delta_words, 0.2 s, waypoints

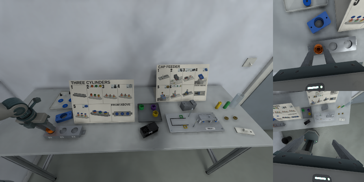R 279 -2 299, 0 100 0, 98 0 -22, 128. L -538 643 375, -1 98 17, 100 0 3, 39. Base. Camera 702, 0 66 75, 100 0 0

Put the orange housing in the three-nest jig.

R right 0 tipaway 0 L left 1 down 5 near 2 ccw 1 close 12 B500500500
